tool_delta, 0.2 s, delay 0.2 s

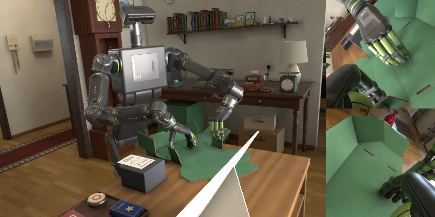R 44 473 1119, 1 100 1, 86 -1 50, 75, tips 15 2 124, 21 91 125, 4 92 125, -12 91 122, -27 93 108. L 205 436 1135, -4 99 -13, 80 11 58, 0, tips 15 -37 125, 21 -52 126, 4 -53 125, -13 -52 123, -28 -53 110. Base. Camera 490, -2 25 97, 100 7 0

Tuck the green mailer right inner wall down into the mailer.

R501497517501501500485t495509500i501500500m499502501r500500500l500500500 L518498494500480502499t505463480i498522490m500508495r502509497l500504500 B500500500
